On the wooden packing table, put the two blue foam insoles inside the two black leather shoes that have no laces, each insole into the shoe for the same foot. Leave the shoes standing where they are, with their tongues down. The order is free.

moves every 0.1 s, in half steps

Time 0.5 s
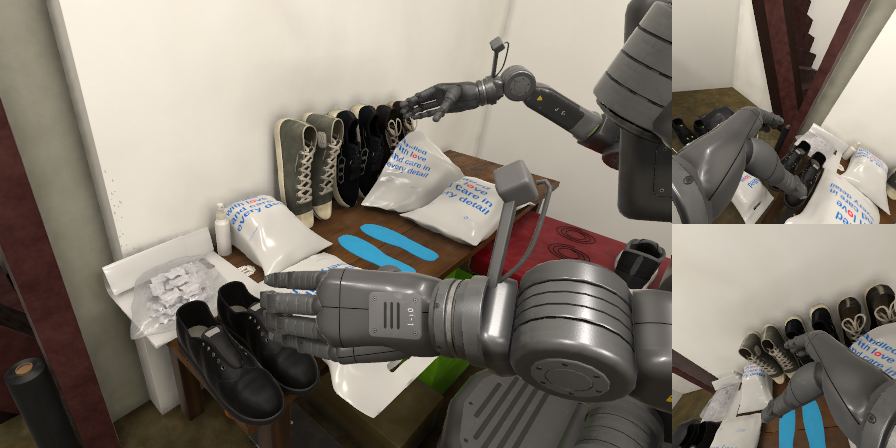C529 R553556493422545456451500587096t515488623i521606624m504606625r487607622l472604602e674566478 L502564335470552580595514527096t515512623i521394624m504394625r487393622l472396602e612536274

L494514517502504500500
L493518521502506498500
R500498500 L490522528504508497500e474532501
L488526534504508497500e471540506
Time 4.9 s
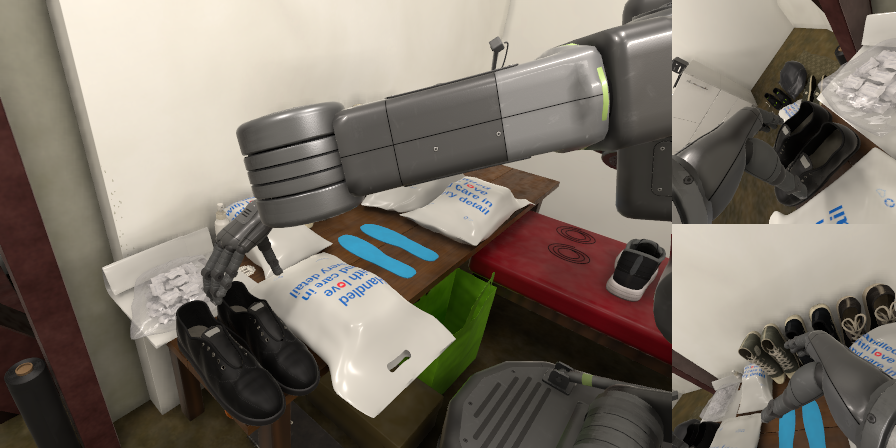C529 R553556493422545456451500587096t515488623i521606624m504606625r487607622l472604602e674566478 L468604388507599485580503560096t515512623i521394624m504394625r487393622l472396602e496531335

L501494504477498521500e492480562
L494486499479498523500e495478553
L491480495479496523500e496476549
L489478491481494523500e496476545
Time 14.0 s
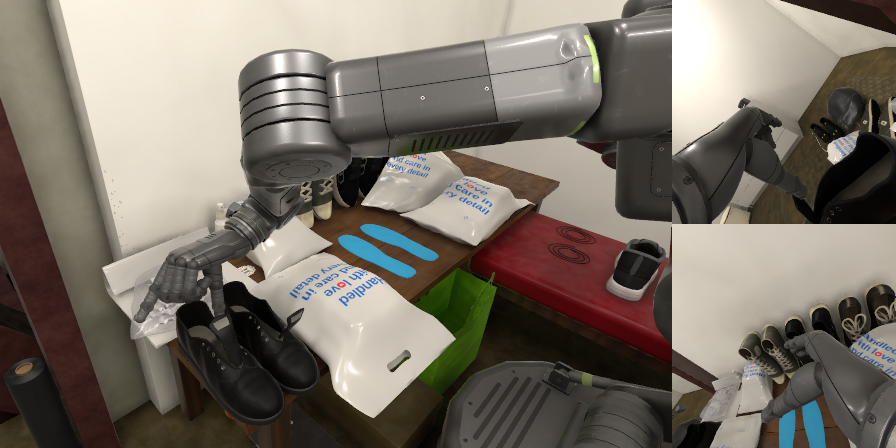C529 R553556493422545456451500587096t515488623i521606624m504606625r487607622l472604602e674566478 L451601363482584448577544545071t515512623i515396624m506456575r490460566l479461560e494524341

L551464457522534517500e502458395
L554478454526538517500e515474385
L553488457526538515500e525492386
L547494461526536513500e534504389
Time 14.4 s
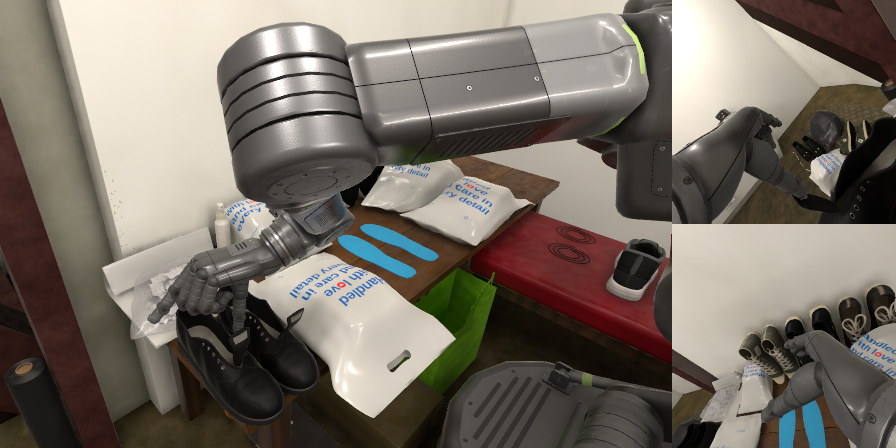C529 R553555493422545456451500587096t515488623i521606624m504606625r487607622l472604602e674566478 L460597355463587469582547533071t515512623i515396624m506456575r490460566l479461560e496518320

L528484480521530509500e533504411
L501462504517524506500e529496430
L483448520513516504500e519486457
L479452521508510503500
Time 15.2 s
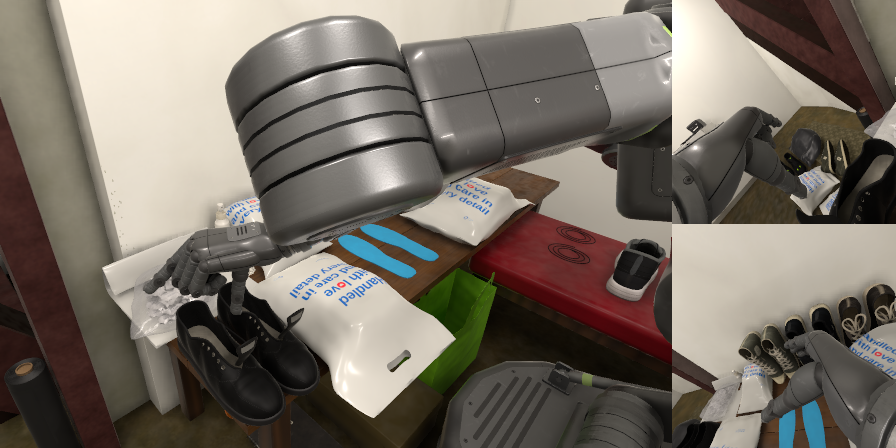C529 R553556493422545456451500587096t515488623i521606624m504606625r487607622l472604602e674566478 L458588358455588487585547525071t515512623i515396624m506456575r490460566l479461560e502516304

hold
hold
L502498498500508500500
L502498498500516500500
L504498497500530500500
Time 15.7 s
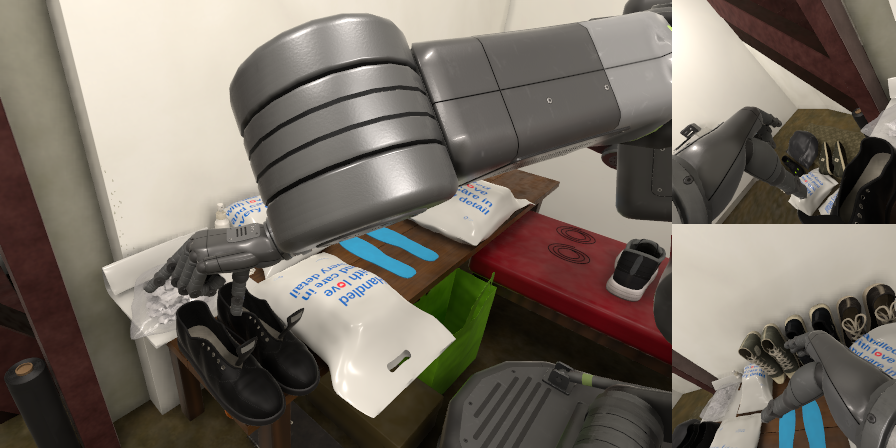C529 R553556493422545456451500587096t515488623i521606624m504606625r487607622l472604602e674566478 L458588358454588490586547519071t515512623i515396624m506456575r490460566l479461560e503516301

L506498501500542500500t500497501i500503501
L516496512498548498500t500491501i500505501
L530494528494548497500t500489501
L549490552490544497500t500494500i500503500
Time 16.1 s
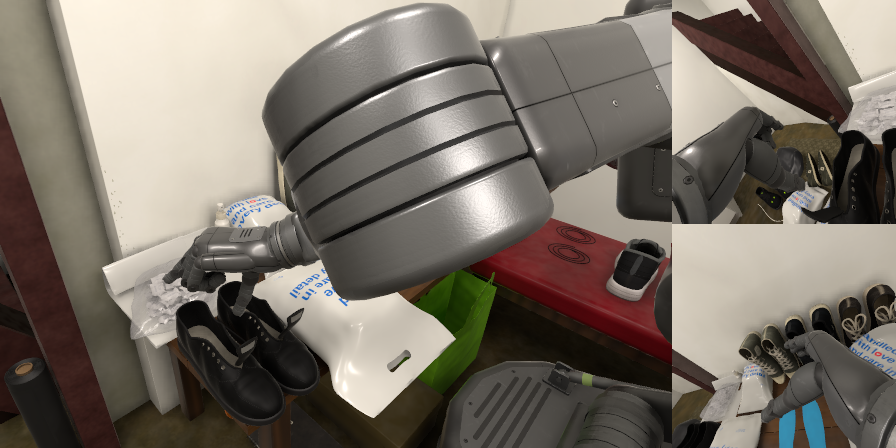C529 R553556493422545456451500587096t515488623i521606624m504606625r487607622l472604602e674566478 L462588362454589501588546491057t516503624i515404627m506456575r490460566l479461560e509514292

L566490572485540496500t500496500
L576488585483538494500
L581488590483536494500
L583488590483536494500e462502562
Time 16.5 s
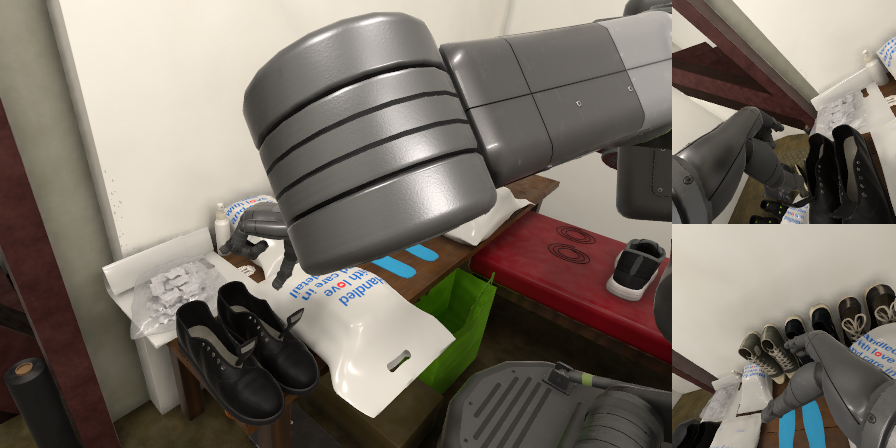C529 R553556493422545456451500587096t515488623i521606624m504606625r487607622l472604602e674566478 L476586378458591503584541465054t516501624i516407627m506456575r490460566l479461560e506515297

L583488590483536494500e460500576
L581486592481536494500t500495500i500497499m500500499r500500499l500499499
L581488590481536494500t500483500i500508501m500500497r500500497l500499498
L580492588481536494500t499501500i499496498m500500499r499500500l500499500e466502593
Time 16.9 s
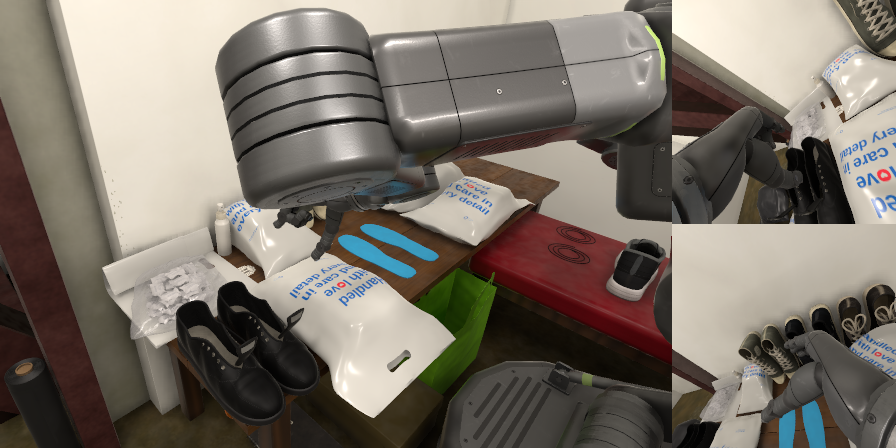C529 R553556493422545456451500587096t515488623i521606624m504606625r487607622l472604602e674566478 L491585395461592501574532441042t516491625i516413628m506456573r490460565l479461559e498516312

L578496585483538496500i499493498m500500501r500500501l500500501e470496595
L573502579486542502500e478496590
L568512570487546506500e484502579
L561520563489550510500i500495498e493510566
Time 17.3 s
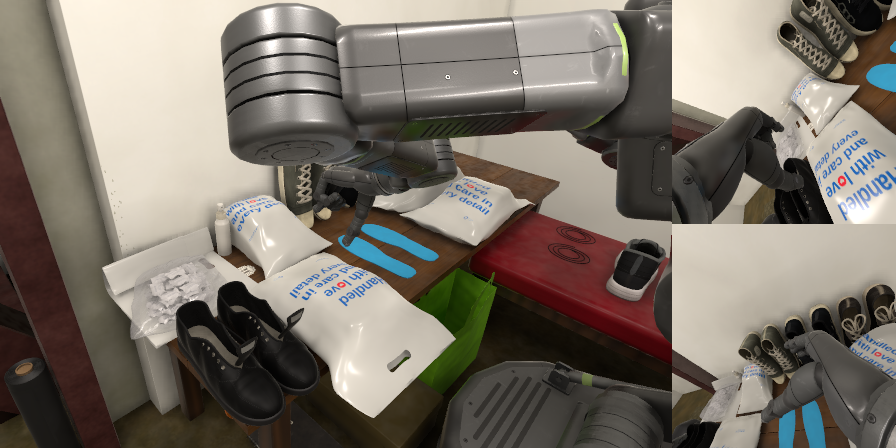C529 R553556493422545456451500587096t515488623i521606624m504606625r487607622l472604602e674566478 L505586410460592502554525420054t515500625i515407627m506456574r490460566l479461560e494515329

L558526559489552511500i500494498e494510561
L556526557489554511500t501487501i501505501m500500498r500500498l500500498e499514551
L558528557489554511500t502472499i501520501m500500497r500500497e500524544
L558528557491554511500t502462496i501532500m500500497l501500497e502522544
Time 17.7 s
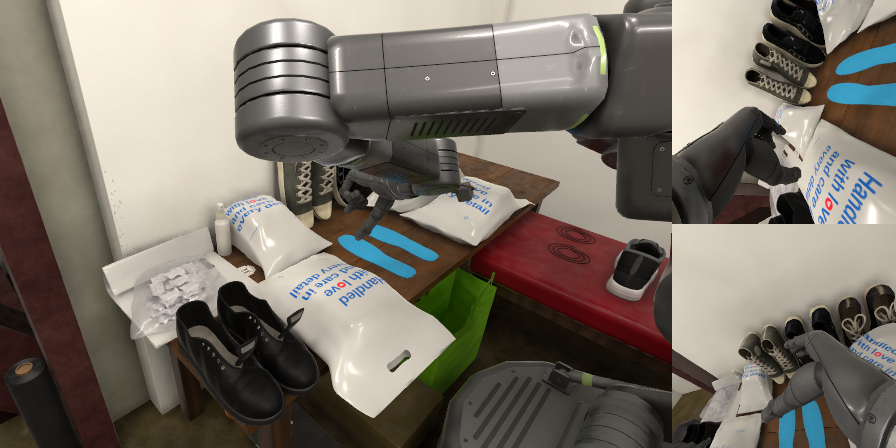C529 R553556493422545456451500587096t515488623i521606624m504606625r487607622l472604602e674566478 L515591422455589510521522405029t516483625i516421629m506456572r490460564l478461558e493518340

L556528557492554513500t499511499i499486497m500500501r500500501l501500501e503512552
L554526557492554513500t499524500i499478496e504500560
L554528557492554513500t499502501i499494498l500500502e506500562
L556528559491554511500t500487499i500516497m500500501e507510554
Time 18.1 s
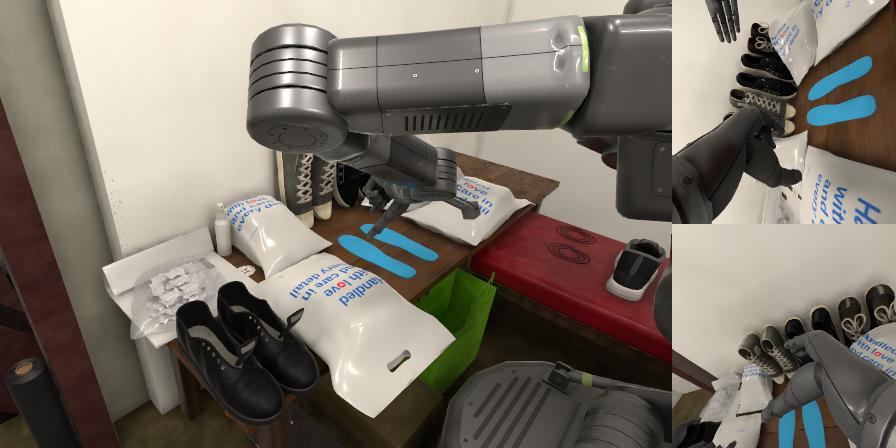C529 R553556493422545456451500587096t515488623i521606624m504606625r487607622l472604602e674566478 L526597434453586522484516403036t515487625i515417627m506456574r490460566l479461559e494520351

L556526557489552511500t500489499i500512498e509510553
L556526555489552511500t500505499i500497499e512502561
L554526557492554513500t500515500i500487500e516488573
L552524554491552511500t500518500i500483500
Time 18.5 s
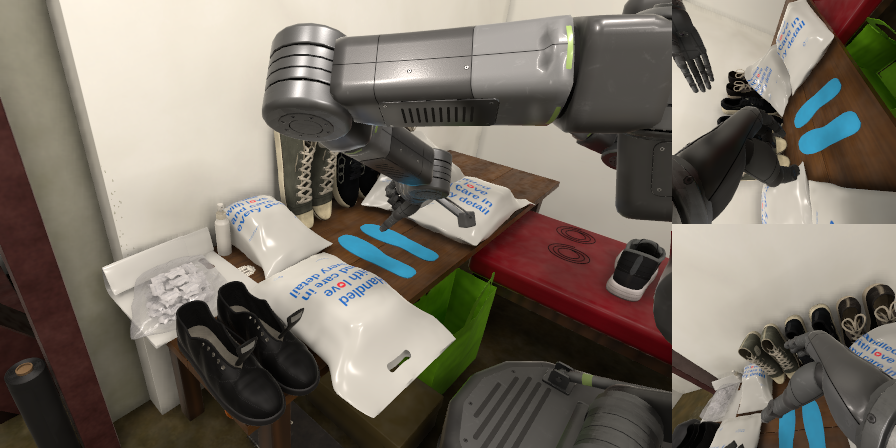C529 R553556493422545456451500587096t515488623i521606624m504606625r487607622l472604602e674566478 L536603445455583532450506414037t515489625i515417626m506456574r490460566l479461560e496520363

L547522548491546511500t500515500i500486500
L535516538493536507500
L524510525497524504500
L511504511
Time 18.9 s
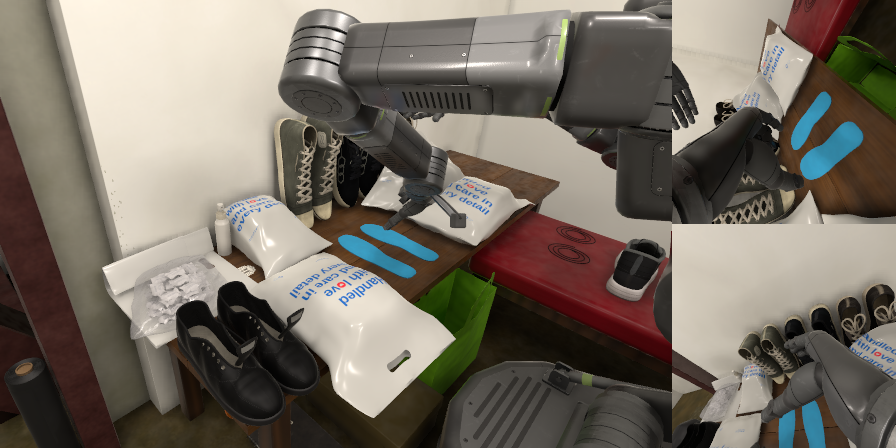C529 R553556493422545456451500587096t515488623i521606624m504606625r487607622l472604602e674566478 L543606453459583538432500426055t515501624i515406626m506456574r490460566l479461560e499517374

L504500501500504500500
hold
L500498498
Li500499500
L498502500t500496500i500502500
L493508505t500492501i500507501m500500497r500500498l500500498
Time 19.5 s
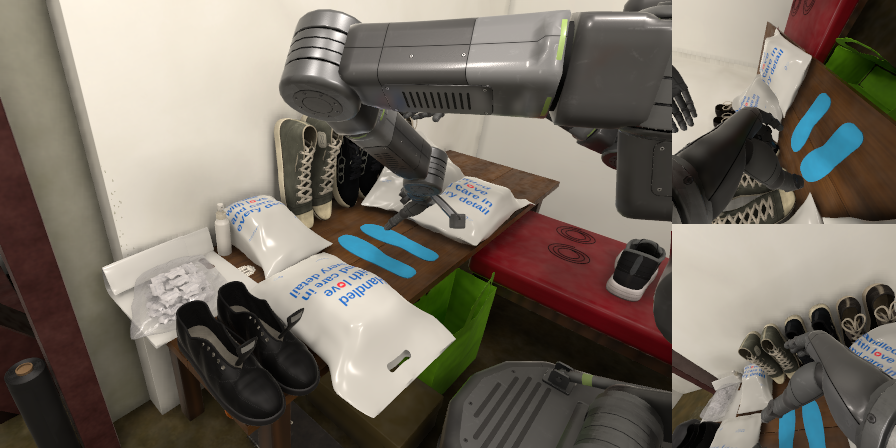C529 R553556493422545456451500587096t515488623i521606624m504606625r487607622l472604602e674566478 L543606453459583538432500427054t515500624i515406626m506456574r490460566l479461560e500517375

L483522512498500498500t500497500i500502500m501500500r499500500l500501500
L474536520496500497500t500503500i500498500m500500501r500500501l500500501
L469546524495500495500i500496499l500500501
L465550529495500495500r500500501
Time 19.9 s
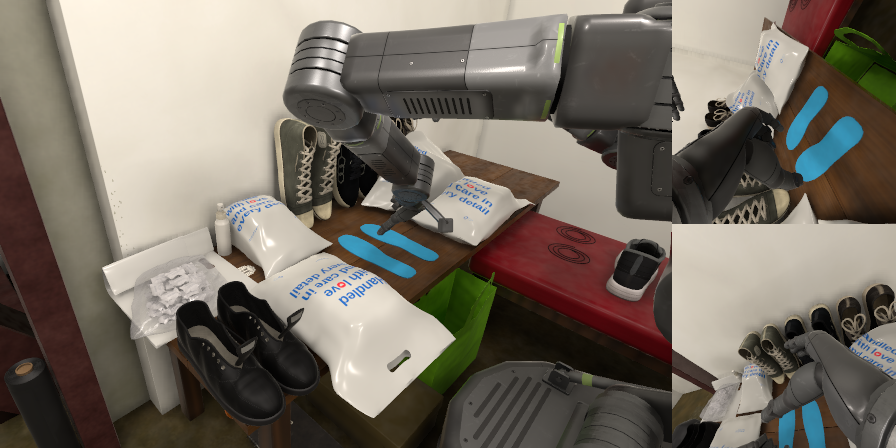C529 R553556493422545456451500587096t515488623i521606624m504606625r487607622l472604602e674566478 L539612456461585536432500427053t515499625i515407626m506456574r490460566l479461560e501521376

L464554529495500495500t500501500
L462554531495500495500
L464554529495500495500
L465550527497500496500
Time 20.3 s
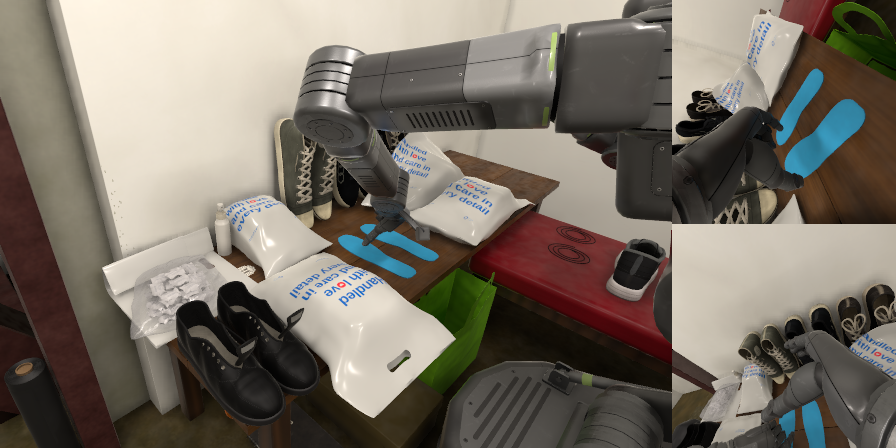C529 R553556493422545456451500587096t515488623i521606624m504606625r487607622l472604602e674566478 L532623462464587533432500427054t515500625i515406625m506456574r490460566l478461560e504527379

L474546520497500496500
L480542515
L487534512
L493530505
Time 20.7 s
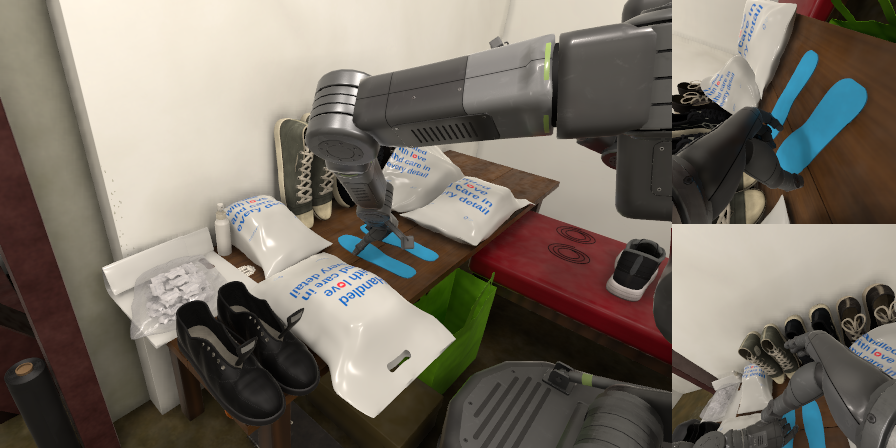C529 R553556493422545456451500587096t515488623i521606624m504606625r487607622l472604602e674566478 L527632466466588532432500427054t515500625i515406625m506456574r490460566l478461560e507534382

L498522500
L500514500
hold
hold
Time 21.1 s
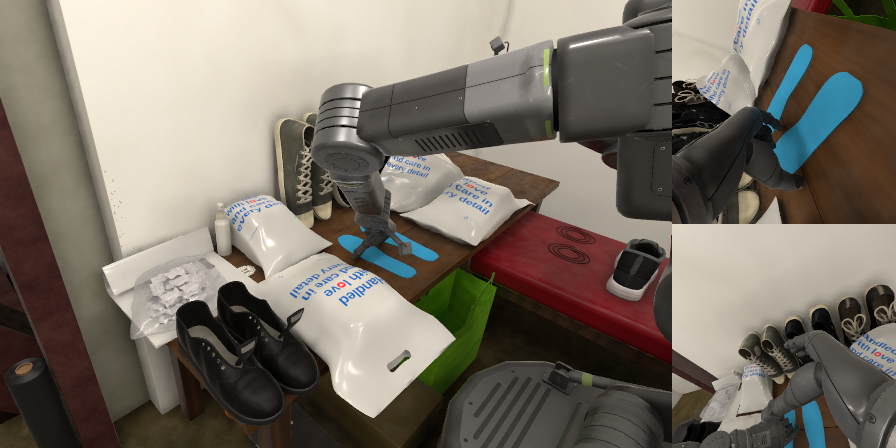C529 R553556493422545456451500587096t515488623i521606624m504606625r487607622l472604602e674566478 L527635466466588532432500427055t515501625i514406625m506456574r490460566l478461560e508537382

Lt501500500i501501500
Lt501496500i501506500
L498500498
Lt500495500i500507500
Lt501495500i501507500
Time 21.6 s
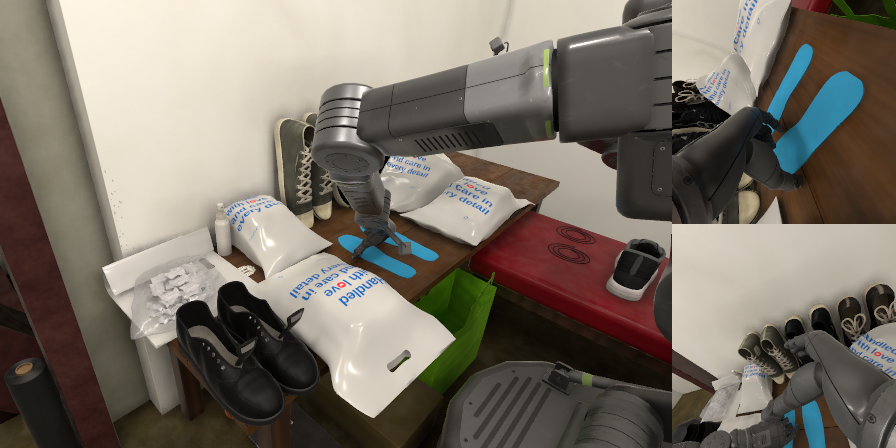C529 R553556493422545456451500587096t515488623i521606624m504606625r487607622l472604602e674566478 L527635467466588532432500427050t514499624i514411625m506456574r490460566l478461560e508537382

L499500496t500495500i500507500
Lt501494500i501507501
Lt501494500i501507501
Lt501494500i501507500
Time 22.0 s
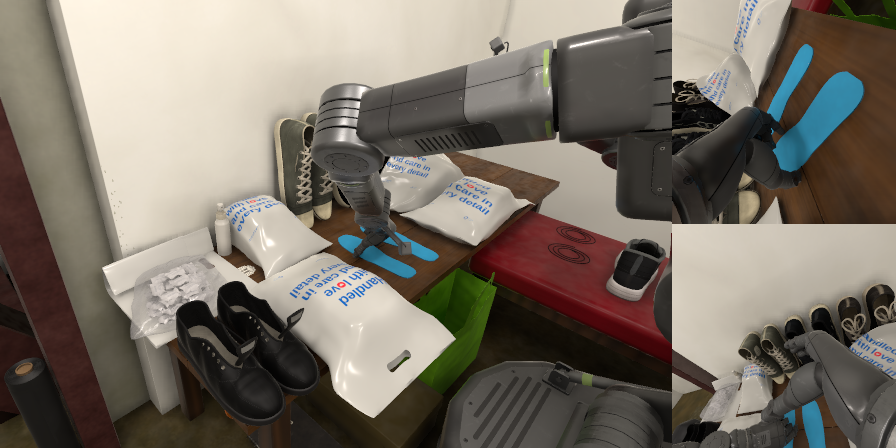C529 R553556493422545456451500587096t515488623i521606624m504606625r487607622l472604602e674566478 L527635467466588532432500427042t514493624i514416625m506456574r490460566l478461560e508537381

Lt501495500i501505500
Lt501495500i501505500
Lt501495500i501505500
Lt501495500
Lt501496500
Lt501495500i500505500
hold
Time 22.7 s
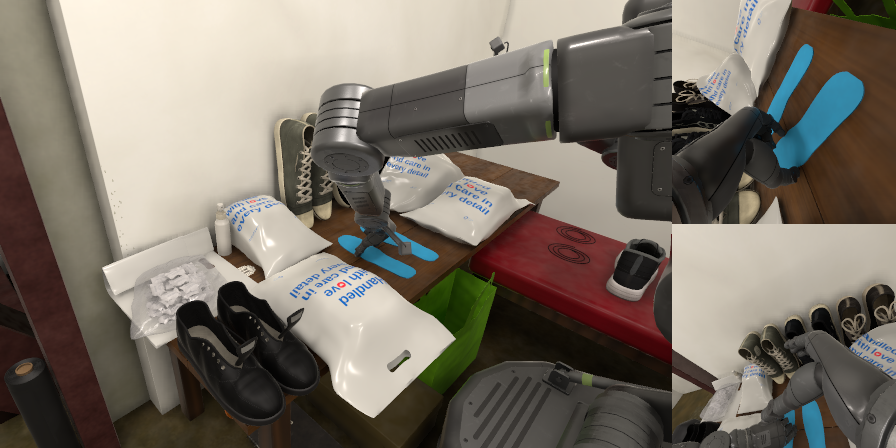C529 R553556493422545456451500587096t515488623i521606624m504606625r487607622l472604602e674566478 L527635466466588532432500427035t514488624i515419625m506456574r490460566l478461560e508537381

Li500505500
Lt501495500i501505500
Li501505500
Li501505500
Lt501496500i501505500
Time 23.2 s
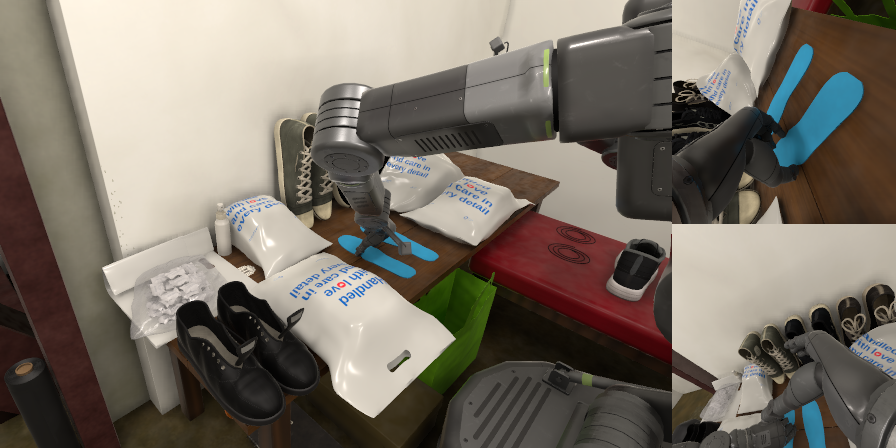C529 R553556493422545456451500587096t515488623i521606624m504606625r487607622l472604602e674566478 L527635466466588532432500427030t514485624i514422625m506456574r490460566l478461560e508537381

Lt501496500i501505500
Lt501495500i501505500
Li501501500
hold
Lt501496500
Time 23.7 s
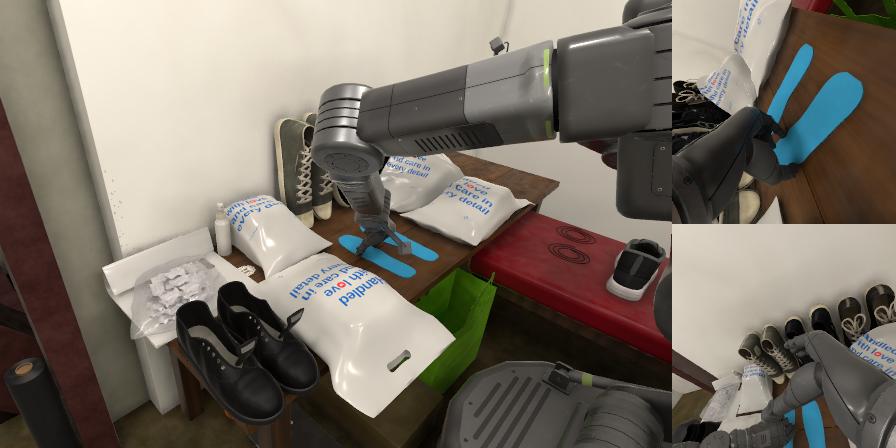C529 R553556493422545456451500587096t515488623i521606624m504606625r487607622l472604602e674566478 L527635466466588532432500427028t514482624i514422625m506456574r490460566l478461560e508537381

Lt501496500
Lt501496500i501500500
Lt501496500
Lt501496500
Lt501495500
hold
Lt501495500
Lt501495500
hold
Lt501495500
Lt502495500
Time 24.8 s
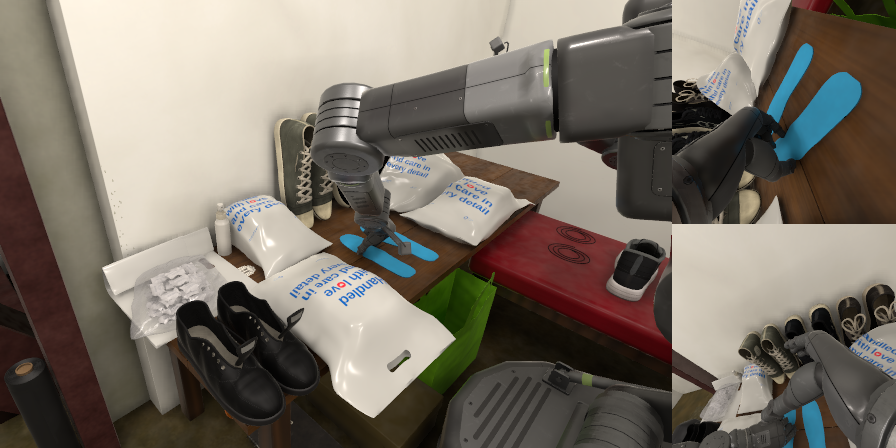C529 R553556493422545456451500587096t515488623i521606624m504606625r487607622l472604602e674566478 L527635466465588532432500427021t513475625i515421625m506456574r490460566l478461560e508537381

Lt502494500
Lt502494499
Lt502493499
hold
hold
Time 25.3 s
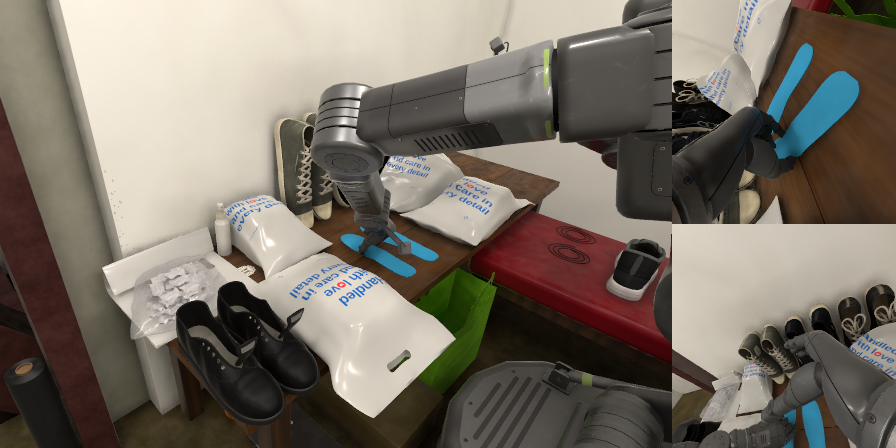C529 R553556493422545456451500587096t515488623i521606624m504606625r487607622l472604602e674566478 L527635466465588532432500427016t514470624i515421625m506456574r490460566l478461560e508537381

hold
Lt501497500
hold
Lt501496500
Lt501495500
hold
Lt502494499
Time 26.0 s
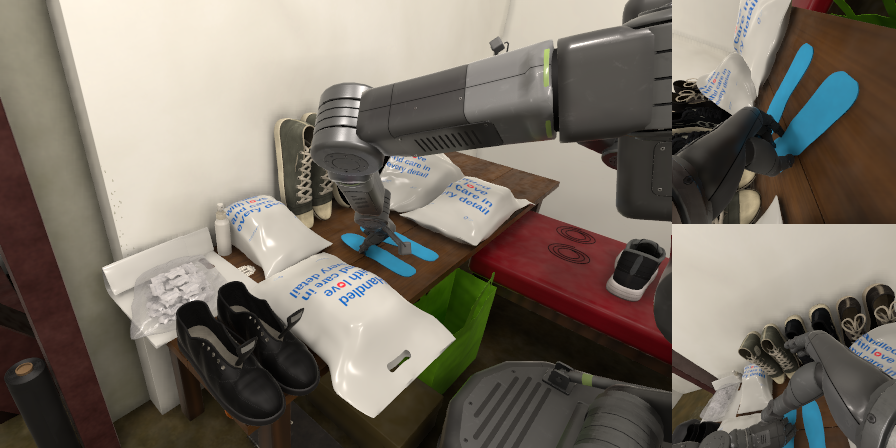C529 R553556493422545456451500587096t515488623i521606624m504606625r487607622l472604602e674566478 L527635466465588532432500427014t513467625i515421625m506456574r490460566l478461560e508537381

Lt502493499
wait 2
Lt501496500
hold
Lt501496500
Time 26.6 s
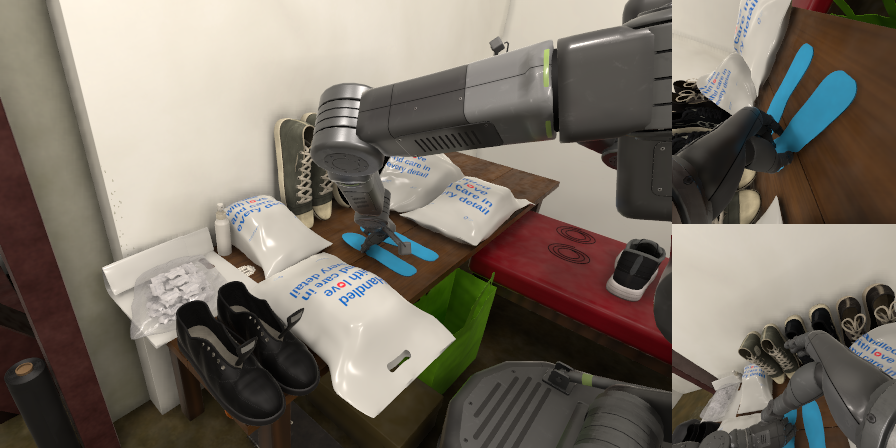C529 R553556493422545456451500587096t515488623i521606624m504606625r487607622l472604602e674566478 L527635466465588532432500427009t513462625i515421625m506456574r490460566l478461560e508537381

Lt502495499
Lt502493499
Lt502493499
hold
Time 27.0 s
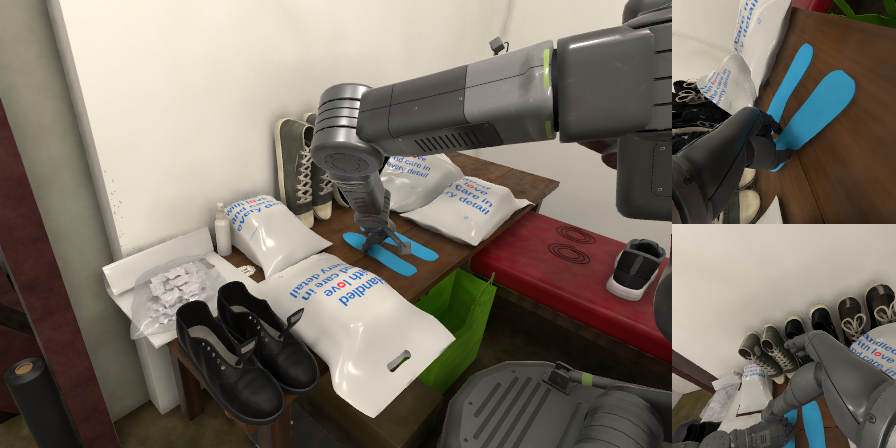C529 R553556493422545456451500587096t515488623i521606624m504606625r487607622l472604602e674566478 L527635466466588532432500427004t514457624i515421625m506456574r490460566l478461560e508537381

hold
Lt501497500
hold
Lt501497500
